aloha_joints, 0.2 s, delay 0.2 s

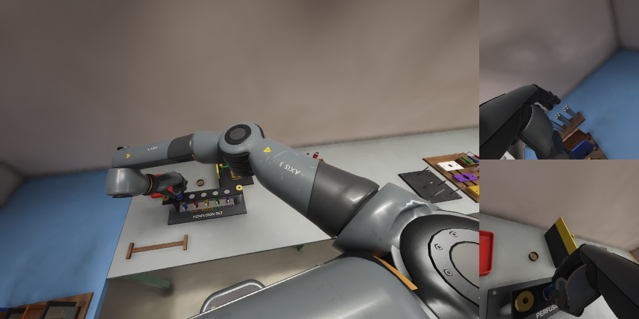R joints 88 -1 -90 51 -116 98 -57, 517 111 165, -5 -7 -100, 59 -80 3, 12, tips 16 30 123, 24 58 124, 6 60 124, -14 43 56. L joints 35 142 -62 111 -92 52 -101, 348 603 356, 0 1 -100, -23 -97 -1, 96, tips 17 13 122, 29 -106 123, 6 -107 125, -18 -107 121. Torso joints 728. Base. Head -17 48. Camera 127 -23 721, 64 -20 -74, -30 -95 0
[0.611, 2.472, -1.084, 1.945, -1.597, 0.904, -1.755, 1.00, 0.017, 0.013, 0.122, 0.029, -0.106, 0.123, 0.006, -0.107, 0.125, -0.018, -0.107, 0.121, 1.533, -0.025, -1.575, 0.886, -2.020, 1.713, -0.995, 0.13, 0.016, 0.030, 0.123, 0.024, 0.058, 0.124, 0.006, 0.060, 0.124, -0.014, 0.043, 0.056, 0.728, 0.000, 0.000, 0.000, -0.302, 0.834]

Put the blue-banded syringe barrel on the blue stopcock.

[0.611, 2.473, -1.086, 1.947, -1.599, 0.901, -1.753, 1.00, 0.017, 0.013, 0.122, 0.029, -0.106, 0.123, 0.006, -0.107, 0.125, -0.018, -0.107, 0.121, 1.537, -0.021, -1.572, 0.892, -2.019, 1.715, -0.995, 0.15, 0.016, 0.029, 0.123, 0.024, 0.059, 0.124, 0.006, 0.061, 0.124, -0.013, 0.042, 0.056, 0.728, 0.000, 0.000, 0.000, -0.302, 0.834]
